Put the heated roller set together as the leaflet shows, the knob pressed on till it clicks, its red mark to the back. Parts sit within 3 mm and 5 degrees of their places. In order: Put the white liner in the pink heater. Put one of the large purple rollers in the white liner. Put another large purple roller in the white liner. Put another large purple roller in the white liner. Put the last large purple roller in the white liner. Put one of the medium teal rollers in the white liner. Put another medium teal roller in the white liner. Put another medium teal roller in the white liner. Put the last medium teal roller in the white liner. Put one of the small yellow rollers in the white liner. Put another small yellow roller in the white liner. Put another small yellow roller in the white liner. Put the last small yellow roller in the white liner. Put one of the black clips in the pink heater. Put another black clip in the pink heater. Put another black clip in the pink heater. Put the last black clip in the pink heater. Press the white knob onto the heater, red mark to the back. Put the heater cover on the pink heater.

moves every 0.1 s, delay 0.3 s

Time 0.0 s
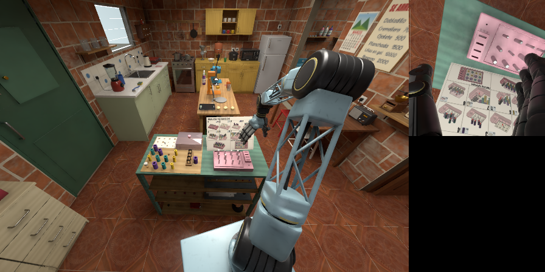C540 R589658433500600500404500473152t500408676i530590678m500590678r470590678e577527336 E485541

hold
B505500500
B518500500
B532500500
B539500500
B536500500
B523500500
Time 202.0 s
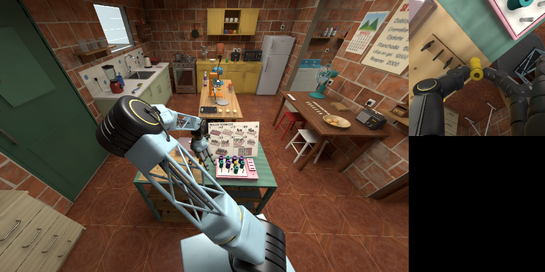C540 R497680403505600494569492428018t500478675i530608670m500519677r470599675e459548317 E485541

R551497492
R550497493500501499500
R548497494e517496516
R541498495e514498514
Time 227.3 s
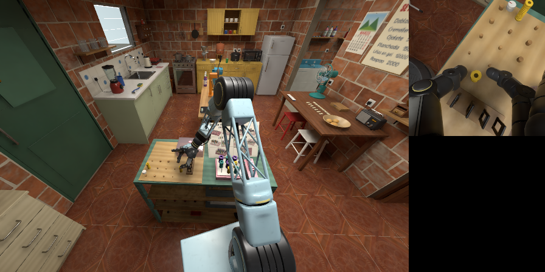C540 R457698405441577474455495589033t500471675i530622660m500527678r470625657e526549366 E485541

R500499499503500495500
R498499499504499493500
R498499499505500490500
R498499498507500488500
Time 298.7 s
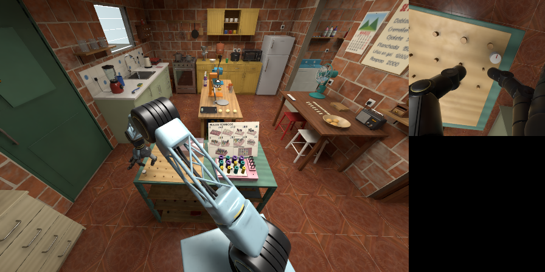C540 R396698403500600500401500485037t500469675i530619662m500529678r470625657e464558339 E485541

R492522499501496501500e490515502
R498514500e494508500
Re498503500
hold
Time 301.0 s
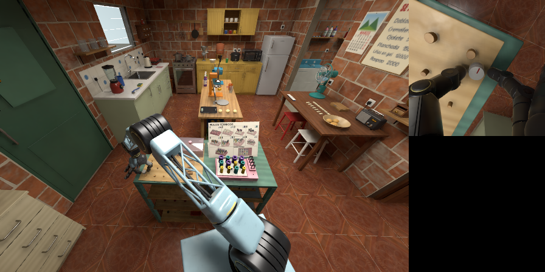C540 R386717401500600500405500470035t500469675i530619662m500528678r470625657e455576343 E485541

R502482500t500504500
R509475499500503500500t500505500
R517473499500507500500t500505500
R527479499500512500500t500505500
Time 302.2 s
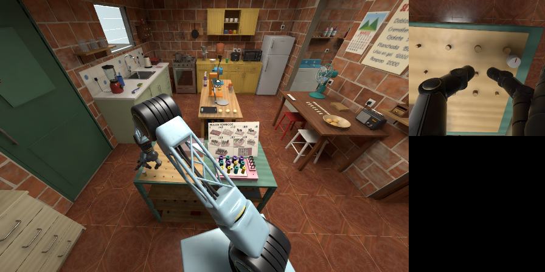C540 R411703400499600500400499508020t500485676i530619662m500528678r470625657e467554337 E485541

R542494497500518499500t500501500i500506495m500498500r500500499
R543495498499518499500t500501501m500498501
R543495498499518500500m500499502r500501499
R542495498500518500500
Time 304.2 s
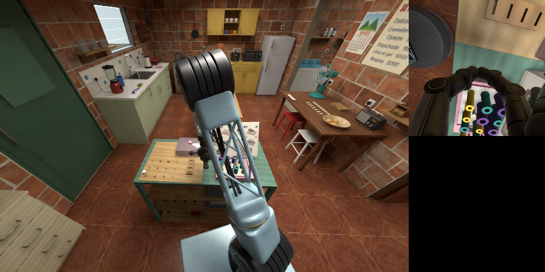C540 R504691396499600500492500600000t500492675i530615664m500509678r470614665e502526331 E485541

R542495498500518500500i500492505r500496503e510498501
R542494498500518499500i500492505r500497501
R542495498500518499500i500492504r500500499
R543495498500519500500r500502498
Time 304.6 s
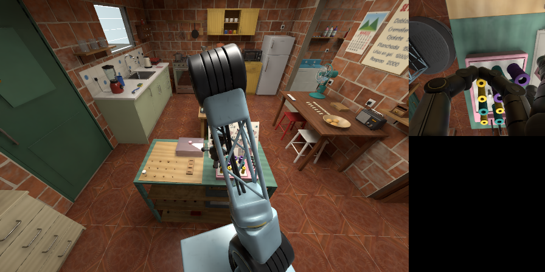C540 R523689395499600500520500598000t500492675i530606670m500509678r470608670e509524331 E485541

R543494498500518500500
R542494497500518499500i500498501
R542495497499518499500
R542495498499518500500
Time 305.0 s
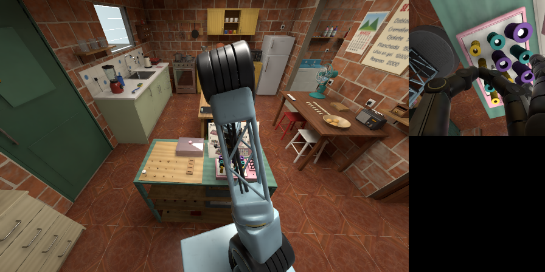C540 R542686394499600501547500588000t500492675i530597676m500509678r470601674e514523332 E485541

R543495499500518500500
R543494497500518500500e508503509
R542494497500518499500e507505510
R540497498500518499500e510506511
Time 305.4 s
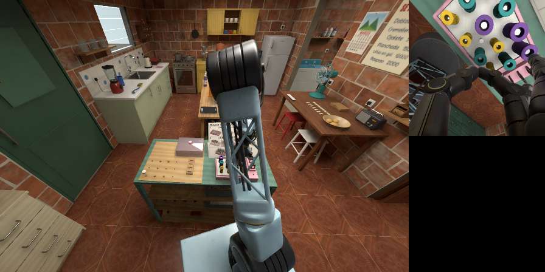C540 R560684393499600500569501572000t500492675i530595676m500509678r470601674e520523335 E485541

R539501499500517500500e511508514
R532511499500513500500e511511519
R523520499500509499500
R513522499500506499500
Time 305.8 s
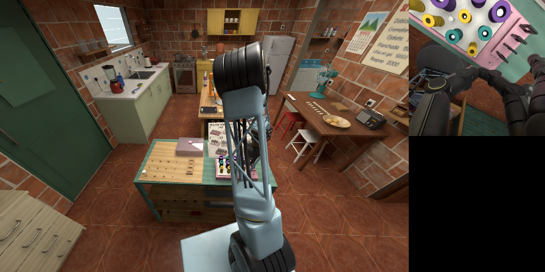C540 R579681393499600500586501550000t500492675i530595676m500509678r470601674e525525339 E485541

R505518499
R501510500
hold
hold
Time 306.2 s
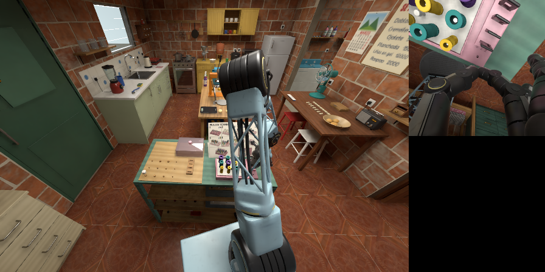C540 R590688392499600500593501536000t500492675i530595676m500509678r470601674e530531348 E485541

hold
R498491500t500520489m500468481r500506497
R496483500500498500500t500510493i500508496m500479488
R488479499500495500500t500491499i500517491m500502497r500511492
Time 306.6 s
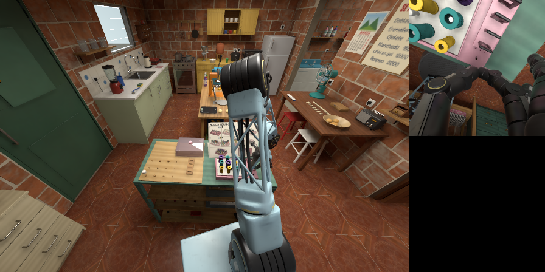C540 R590691392499600500593500536000t500492675i530595676m500509678r470601674e531532350 E485541

R479482501500491500500t500480500i500521488m500518500r500515489
R471490502500487500500t500478501i500516489m500521501
R465499502500485500500i500512491m500517502r500512490
R461504502499483500500t500491501i500510492
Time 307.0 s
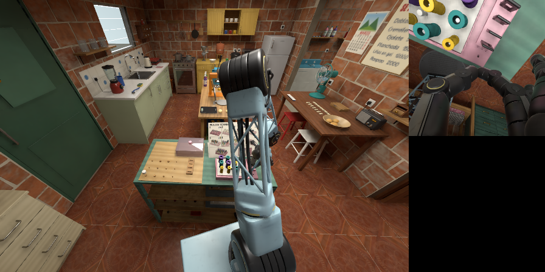C540 R587685392499600501592500539000t500490674i530603673m500509677r470607671e528528345 E485541

R458505502499482500500
R458505502500482500500e485498492
R459505502500483500500r500501499
R458505502500483501500
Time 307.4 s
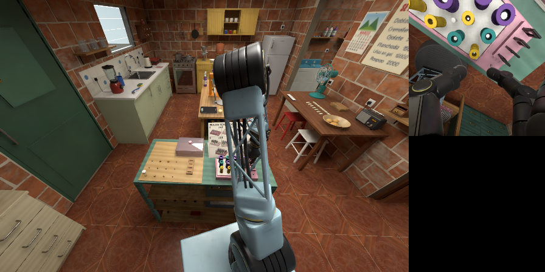C540 R573683393500600500581500559035t500470676i530622659m500528678r470622659e523525338 E485541

R459505502500482501500
R459505502500482500500
R458505502500482500500
R459505502500482500500
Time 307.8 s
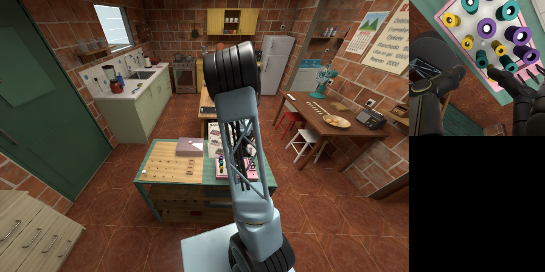C540 R554685394500600500562500578037t500469676i530623658m500529678r470624657e517524335 E485541

R459505502500483501500
R459505502500483501500
R459505502500482500500e485503498
R458505502500482500500e484504498
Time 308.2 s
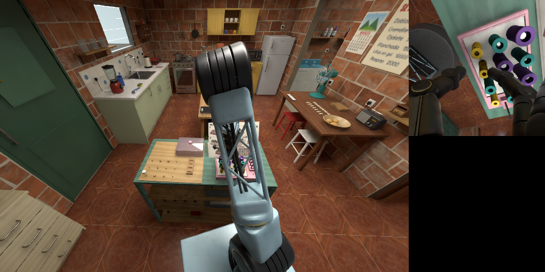C540 R536688394500600500538500592037t500469676i530623658m500529678r470624657e512524332 E485541

R458505502500482501500e486504498
R459505502500483501500
R459505502500483501500
R459505503500482500500
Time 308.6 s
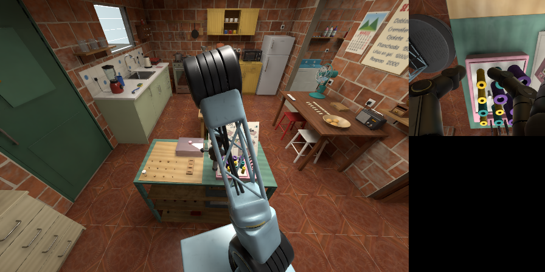C540 R518690395500600500512500599037t500469676i530623658m500529678r470624657e505525331 E485541

R459505502500482500500
R459505502501483501500
R459505502501483501500
R459505502500482500500
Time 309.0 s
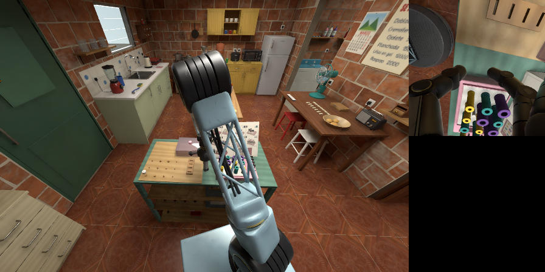C540 R499692396500600499484501599037t500469676i530623658m500529678r470624657e499528331 E485541

R459505502500482500500
R458505502500482501500
R459505502500482501500
R459505502500483500500e483511501
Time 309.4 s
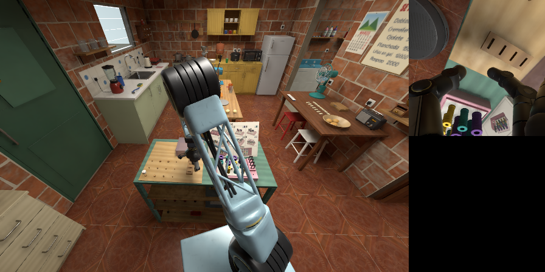C540 R481695397500600500458500591037t500469676i530623658m500529678r470624657e492531331 E485541

R458505502500483500500e482511500
R459505502501482501500e484511502
R460505502501482501500e486511503
R460505502500483500500
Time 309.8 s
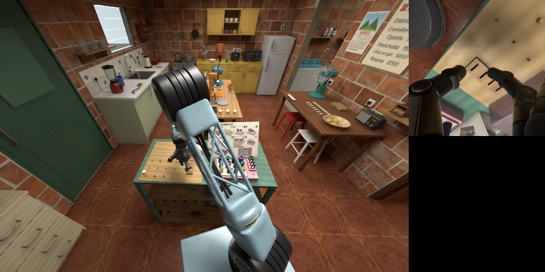C540 R463697398500600499435501576037t500469676i530623658m500529678r470624657e486535332 E485541

R458505502500483500500
R458505502500482501500
R459505502500482501500
R460505502501482501500
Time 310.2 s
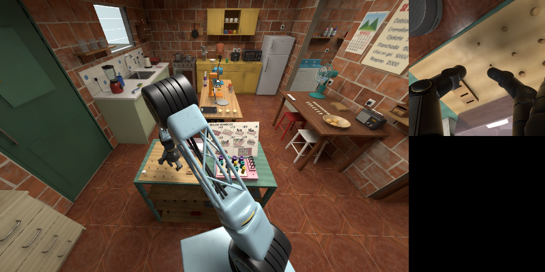C540 R445699399501600500417501556037t500469676i530623658m500529678r470625657e479541333 E485541

R459505502501482500500
R459505502500483500500
R459505502500483501500
R459505503500482501500e484519503
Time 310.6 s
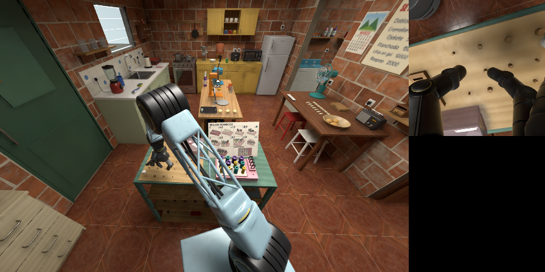C540 R426702399500600500405500531037t500469676i530623658m500529678r470625657e472548335 E485541

R459505502500482501500e483521503
R459505501501483501500e485521505
R461505502501483500500
R466504502500485500500
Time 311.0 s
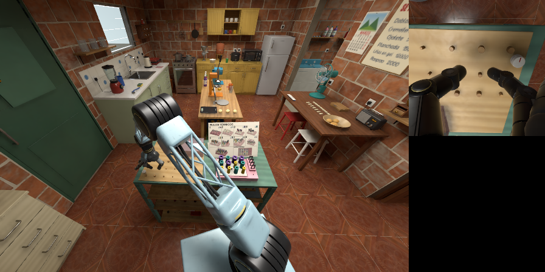C540 R408704400501600499400501504037t500469676i530623658m500529678r470625657e465556338 E485541

R472506501500488501500
R482508501501492501500
R491510501501496501500
R496508500
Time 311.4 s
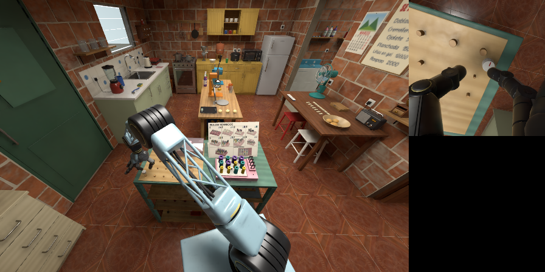C540 R391706401501600500402501478037t500469676i530623658m500529678r470625657e459566340 E485541

hold
hold
hold
hold
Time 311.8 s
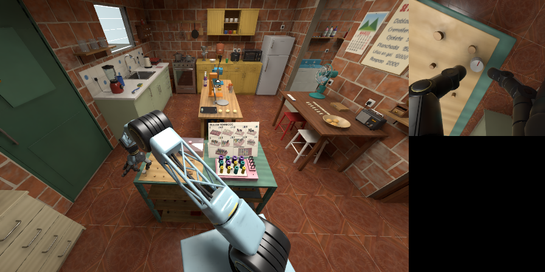C540 R386710401500600500404501471037t500469676i530623658m500529678r470625657e457571341 E485541

R500504501
R500509501499500500500
R500513500
R501514500
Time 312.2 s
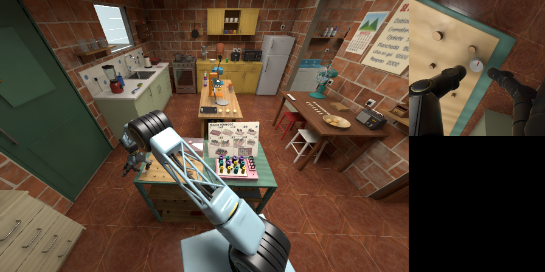C540 R386710401500600500404500471037t500469676i530623658m500529678r470625657e457571341 E485541

R501511500
R500508501
R500505500
hold
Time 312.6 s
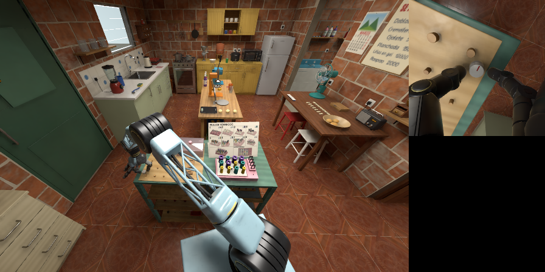C540 R386716401500600499404500471037t500469676i530623658m500529678r470625657e456575343 E485541

hold
hold
Rt500502500m500499500
Rt500505500m500496500
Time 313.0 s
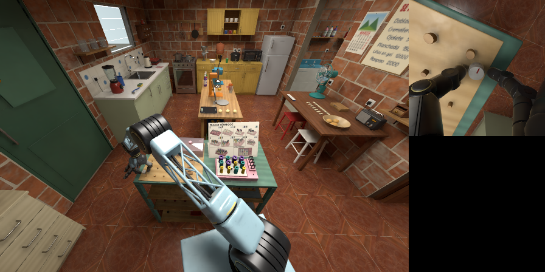C540 R386717401500600500404500471037t500469676i530623658m500529678r470625657e455576343 E485541

hold
Rt500505500m500496500
Rt500505500m500496500
Rt500505500m500496500
Rt500504499i500501499m500495499r500500501
Rt500511495i500498502m500482493r500496504
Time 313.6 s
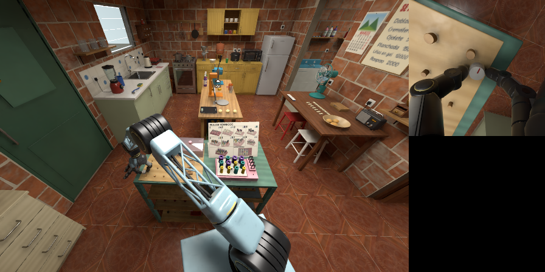C540 R386717401500600500404500471028t500474676i530623658m500525678r470625657e455576343 E485541

Rt500519492i500494505m500470487r500493506
Rt500521491i500491507m500467485r500493506
Rt500522491i500491507m500467485r500492506
Ri500494504r500492506
Ri500498502r500492506
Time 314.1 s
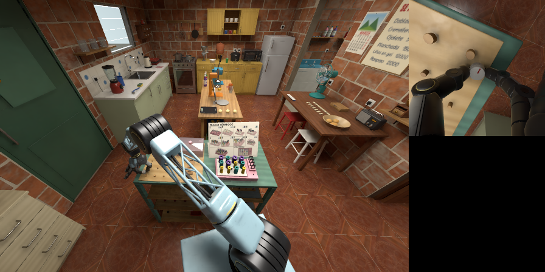C540 R386718401500600500404500471023t500476675i530618663m500523677r470620661e455576343 E485541

Rr500492505
Ri500501499r500492505
R500498500i500499500r500492505
R501491500i500496502r500492504
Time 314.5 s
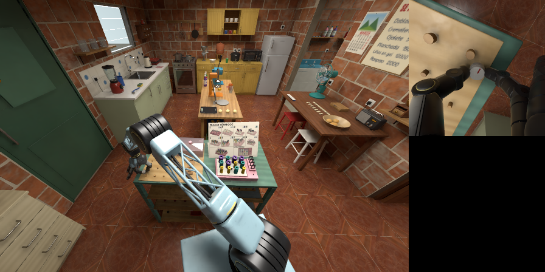C540 R386717401500600499404500471023t500477675i530608670m500522677r470611668e455576343 E485541

R502482500500501500500i500495503
R509475500500504500500i500494503r500496502
R517473499500507500500i500495503r500495502
R527480499500512500500
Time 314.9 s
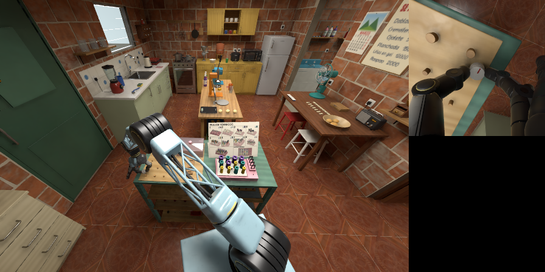C540 R386715401500600500404500471023t500477675i530606671m500522677r470600674e456575343 E485541

R535488498500515500500i500496502
R540493498500517500500i500498501e513476492
R542494498499518500500e513478492
R542494498499518500500i500499500e514479494
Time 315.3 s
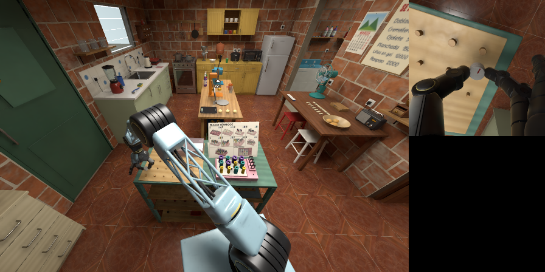C540 R395706401500600500401500485023t500477675i530600674m500522677r470595676e460565340 E485541

R543494498500518499500e515480494
R543494498500519499500e515481494
R542494497499518499500i500497501e514483495
R542494498499518500500e514483495
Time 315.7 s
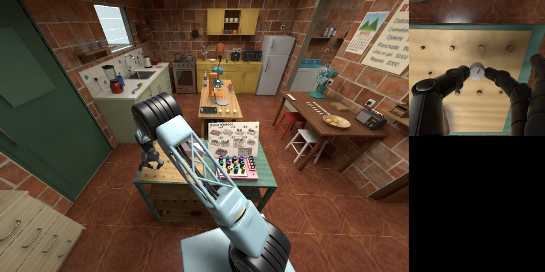C540 R413703400499600500401499512022t500477675i530598675m500522677r470595676e467554337 E485541

R543495498500518500500e515484495
R543494498500518499500
R542494498499518499500
R542494498499518499500
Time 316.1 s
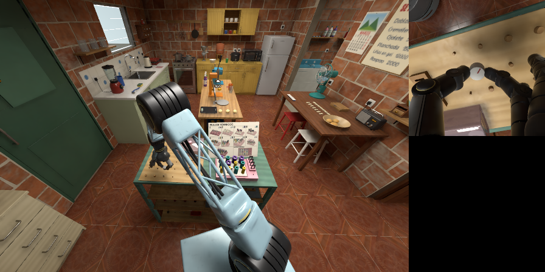C540 R432700399499600500408499540022t500477675i530595676m500522677r470595676e474546335 E485541

R543494498500518500500
R543494498500518500500
R542495498499518500500
R542495498499518499500
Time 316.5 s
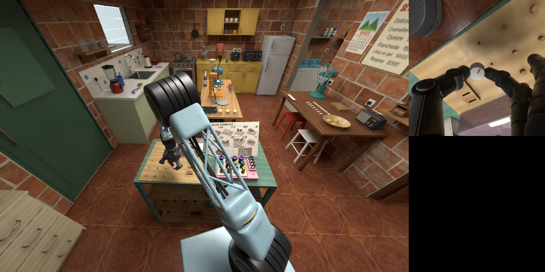C540 R451698398499600500423500563022t500477675i530595676m500522677r470595676e481539333 E485541

R543494498500518499500
R542494498500518500500e511490495
R542494498500518500500e511492497
R543495498500518499500
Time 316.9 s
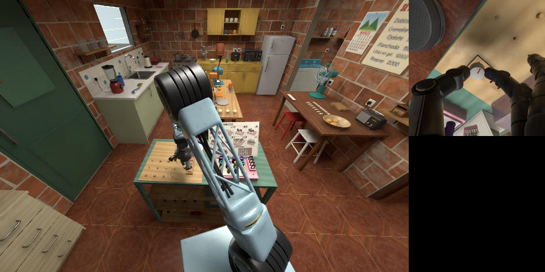C540 R469696397499600500443500582022t500477675i530595676m500522677r470595676e489534332 E485541

R543494498499518499500
R542494497499518500500
R542495498500518500500
R542495498500518499500
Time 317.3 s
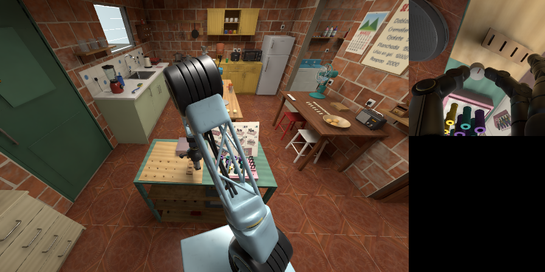C540 R488693397499600500468499595022t500477675i530595676m500522677r470595676e495529331 E485541

R543494498500518499500
R542494498500518500500
R543494498500518500500
R543495498499519500500
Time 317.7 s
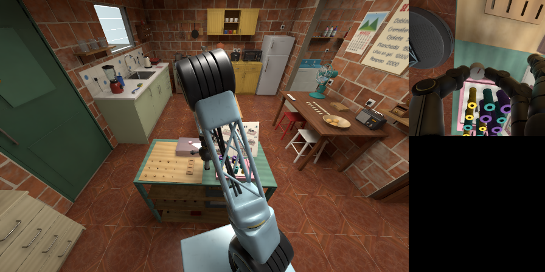C540 R506691396499600500496500600022t500477675i530595676m500522677r470595676e502526331 E485541

R542495498499518500500e508499502
R543494498500518499500e508499501
R542494497500518499500e511498502
R542494497500518499500e512499504
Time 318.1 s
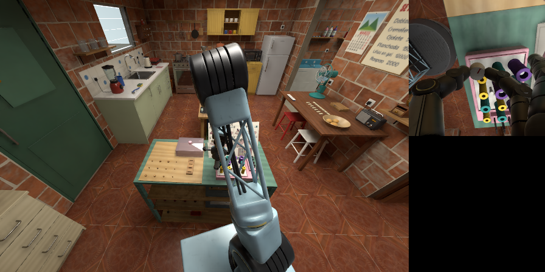C540 R525688395499600500525500597022t500477675i530595676m500522677r470595676e509524331 E485541

R542495498500518500500e511500505
R542495498500518500500
R542494498500518499500
R543494498500518499500
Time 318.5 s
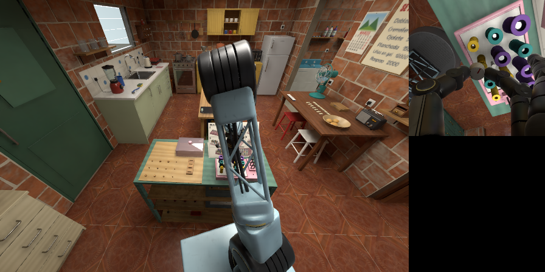C540 R544686394499600500550500587022t500477675i530595676m500522677r470595676e514523332 E485541

R542495498500518500500
R543495498500518500500
R543495498500518500500
R541496497500518499500
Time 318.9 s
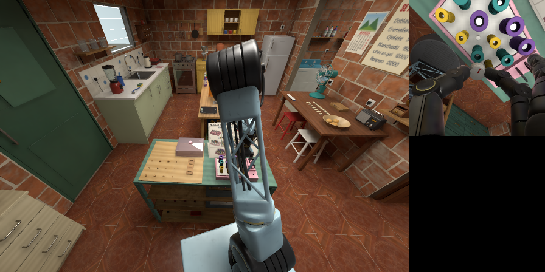C540 R563683394499600501572500569022t500477675i530595676m500522677r470595676e520523335 E485541

R538500498499517499500
R531511499500513500500
R524520499500510500500e510515523
R514522499500506499500
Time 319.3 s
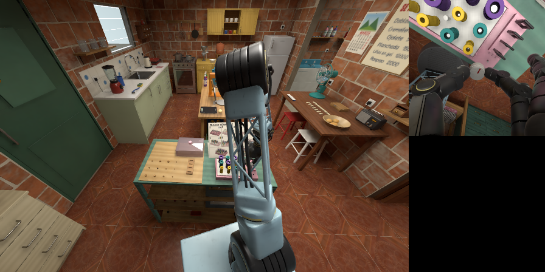C540 R581681393499600501588500547022t500477675i530595676m500522677r470595676e525525339 E485541

R504518499
R500510499
hold
hold
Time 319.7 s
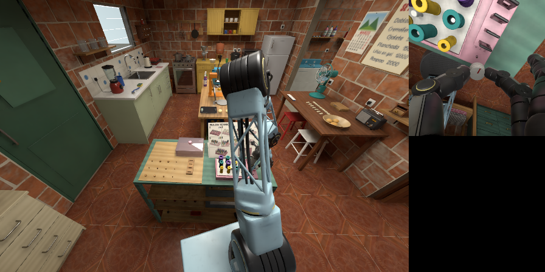C540 R590689392499600500594501535022t500477675i530595676m500522677r470595676e530531348 E485541

hold
R500508500
R500517500
R499523501501499500500
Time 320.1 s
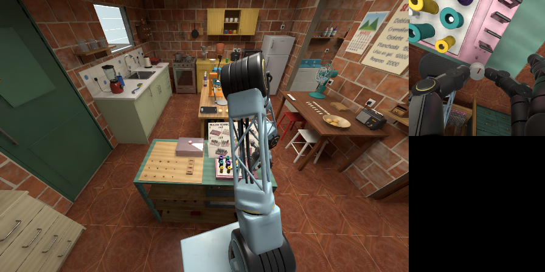C540 R590691392500600501594500535022t500477675i530595676m500522677r470595676e531532350 E485541

R499524500
R500521499501499500500
R500517500
R499512500
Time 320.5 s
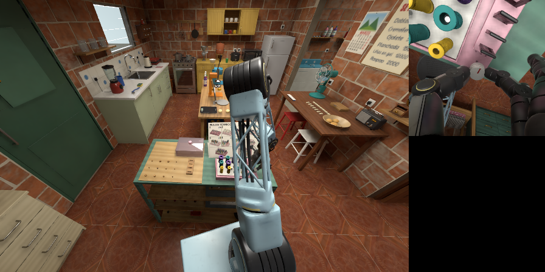C540 R589699392500600501593500536022t500477675i530595676m500522677r470595676e533535353 E485541

R500508500
R500506500
R500505500
R500505500
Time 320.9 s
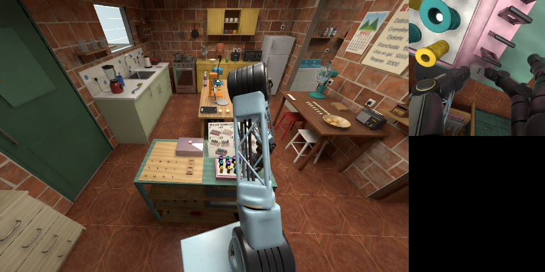C540 R589706392500600501593500537022t500477675i530595676m500522677r470595676e537539358 E485541

R500505500
hold
R499502501
R499502501
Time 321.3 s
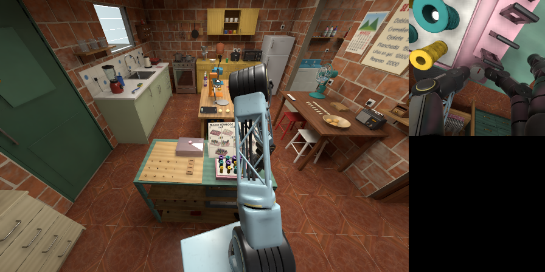C540 R589708392500600502593500537023t500477675i530595676m500523677r470595676e538540359 E485541

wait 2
R499499501500499500500
R499497501
R499497501500499499500
hold
R499497501500500500500
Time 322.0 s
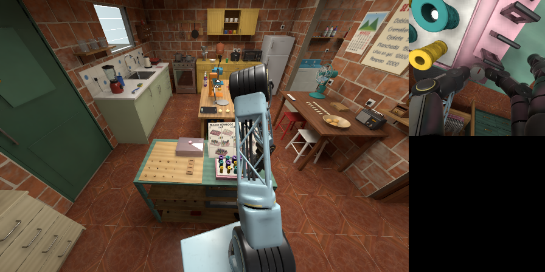C540 R589708392500600502593500537022t500477675i530595676m500523677r470595676e538540359 E485541

hold
R500500500
hold
hold
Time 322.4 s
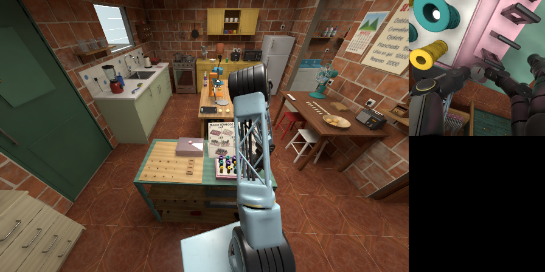C540 R589708392500600501593499538022t500477675i530595676m500523677r470595676e537540359 E485541

hold
Rt500518494m500471488
Rt500507498m500487496
Rt500499500m500500501
Rm500501500
hold
Rt500500499m500500499
